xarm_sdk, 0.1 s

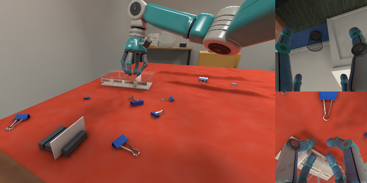R 542 -404 826, 0 18 -98, 89 45 8, 32, tips 0 -23 123, 23 0 123, 0 23 123, -23 0 123. L 476 290 904, 36 4 -93, -74 63 -26, 126, tips 0 73 123, 73 0 123, 0 -73 123, -73 0 123. Base. Head -43 22. Camera 147 -63 952, 68 -63 -37, -68 -73 0
right.set_servo_cartesian([541.6, -403.9, 826.0, 175.2, -9.2, 117.6])
right.set_gripper_position(218)
right.move_thumb(0.0, -22.9, 122.9)
right.move_index(22.9, 0.0, 123.2)
right.move_middle(0.0, 22.8, 123.3)
right.move_ring(-22.7, 0.0, 122.9)
left.set_servo_cartesian([475.5, 290.1, 904.0, -164.5, 14.9, -126.4])
left.set_gripper_position(850)
left.move_thumb(0.0, 72.7, 123.1)
left.move_index(72.8, 0.0, 123.1)
left.move_middle(0.0, -72.8, 123.1)
left.move_ring(-72.8, 0.0, 123.1)
base.move(0.0, 0.0, 0.0)
head.move(-42.9, 21.8)

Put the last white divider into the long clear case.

right.set_servo_cartesian([528.3, -383.6, 828.5, 172.0, -8.9, 131.1])
right.set_gripper_position(219)
right.move_thumb(0.0, -23.5, 122.9)
right.move_index(23.3, 0.0, 123.3)
right.move_middle(0.0, 23.4, 123.3)
right.move_ring(-23.0, 0.0, 123.0)
left.set_servo_cartesian([475.5, 290.0, 904.2, -164.5, 14.9, -126.4])
base.move(0.1, 0.0, 0.0)
